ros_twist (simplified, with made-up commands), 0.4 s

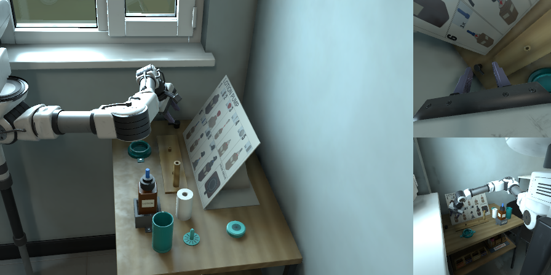R 717 322 120, 43 28 -86, -37 -81 -45, 45. Base. Camera 630 -1057 1034, 13 80 -59, 99 -10 8

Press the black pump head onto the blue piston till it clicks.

twist: {linear: {x: 0.021, y: 0.090, z: -0.046}, angular: {x: -0.48, y: -0.53, z: 1.04}}
gripper: {position: 0.045}
cmd_vel: {linear: {x: 0.000, y: 0.000}, angular: {z: 0.000}}
